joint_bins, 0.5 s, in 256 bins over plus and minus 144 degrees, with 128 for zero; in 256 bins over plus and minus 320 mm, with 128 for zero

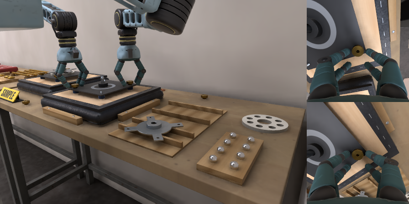R joints 57 36 -75 108 63 -92 107, 418 -105 85, 1 0 -100, 77 -64 1, 34, tips 18 -25 131, 19 25 131, -19 26 131, -19 -26 131. L joints 86 32 -112 129 -109 73 -98, 289 70 84, -1 -1 -100, -95 31 0, 34, tips 19 25 131, 19 -25 131, -19 -24 131, -19 24 131. Torso joints 740. Base. Camera -182 -669 255, 76 58 -30, 60 -80 -3

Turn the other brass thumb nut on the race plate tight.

134 127 123 124 132 131 76 78 128 128 128 128 128 128 128 128 128 128 128 128 128 128 128 128 128 128 128 77 128 128 128 128 128 128 128 128 128 128 128 128 128 128 128 128
